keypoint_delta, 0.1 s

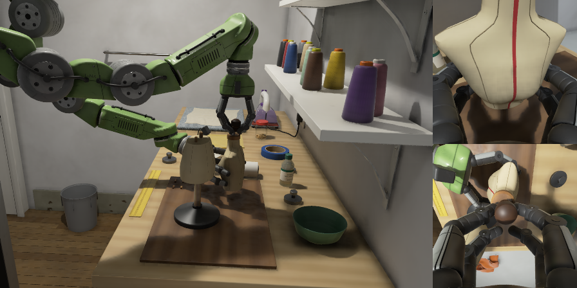R 62 275 931, 1 100 -2, 100 -1 -4, 16, tips 18 -15 146, 18 17 146, -18 12 145, -18 -11 145. L 63 415 948, 84 28 -46, -48 -1 -88, 86, tips 18 53 146, 18 -49 146, -18 -45 146, -18 46 147. Base. Camera 1410, 1 33 94, 100 -4 0

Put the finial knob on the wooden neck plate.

R500500501495501501504500498t500497500i500501500m500505500r500495501 L500500500508500514493500487t500462496i500553484m500553482r500448483 B500500500
